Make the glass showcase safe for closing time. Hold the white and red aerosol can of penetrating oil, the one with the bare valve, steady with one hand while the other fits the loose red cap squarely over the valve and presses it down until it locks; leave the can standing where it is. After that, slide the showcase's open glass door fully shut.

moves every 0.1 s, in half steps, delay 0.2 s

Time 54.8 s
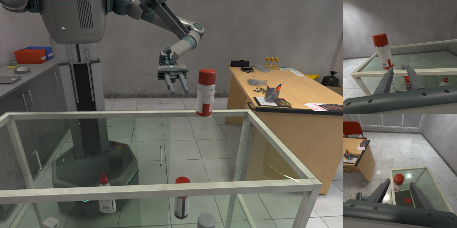C524 R514517444570570486480500402070e383473441 L509578461522533408403501477046e532532594

L449656511516498503500
L449656511514498503500
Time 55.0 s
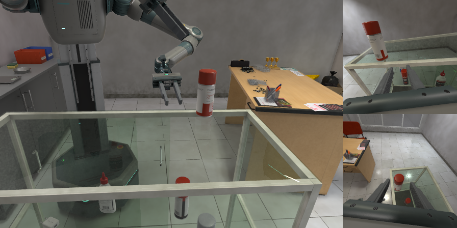C524 R514517444570570486480500402070e383473441 L505590462522537410403500476046e530539592

L450656509514498503500e449580468
L452650509514498503500e449574468
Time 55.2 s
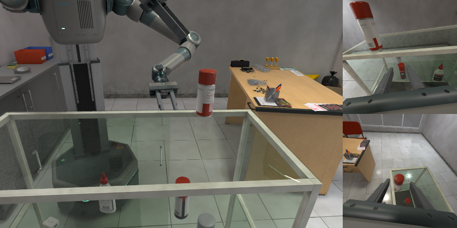C524 R514517444570570486480500402070e383473441 L501602463522541412403501476046e526545590

L456640508514498503500e451566469
L464612508e458556474
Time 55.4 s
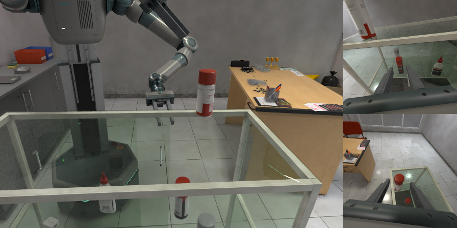C524 R514517444570570486480500402070e383473441 L498611463522543413403501476046e524549589

L472584507508500501500e469542482
L483548505
